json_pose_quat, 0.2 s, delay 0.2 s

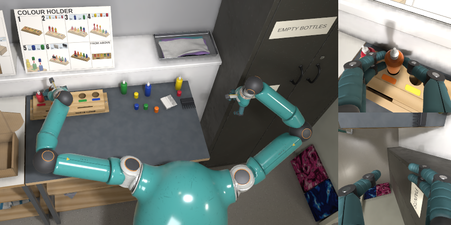R 451 -220 222, 25 6 -97, 94 22 25, 53, tips 0 -36 145, 12 34 147, -12 34 147. L 528 632 105, 63 42 -65, 56 -83 0, 27, tips 0 22 145, 12 -22 146, -12 -22 146. Base. Camera -494 200 1526, 56 -8 -83, 3 -99 11
{"right": {"position": [0.451, -0.220, 0.222], "rotation": [0.078, 0.617, 0.777, 0.102], "gripper": 0.053, "thumb": [0.000, -0.036, 0.145], "index": [0.012, 0.034, 0.147], "middle": [-0.012, 0.034, 0.147]}, "left": {"position": [0.528, 0.632, 0.105], "rotation": [0.122, -0.869, -0.268, -0.398], "gripper": 0.027, "thumb": [0.000, 0.022, 0.145], "index": [0.012, -0.022, 0.146], "middle": [-0.012, -0.022, 0.146]}, "base": [0.000, 0.000, 0.000]}

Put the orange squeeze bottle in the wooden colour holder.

{"right": {"thumb": [0.000, -0.035, 0.145]}, "left": {"position": [0.527, 0.631, 0.096], "rotation": [0.119, -0.868, -0.269, -0.400], "gripper": 0.012, "thumb": [0.000, 0.012, 0.142], "index": [0.012, -0.014, 0.144], "middle": [-0.012, -0.014, 0.144]}}
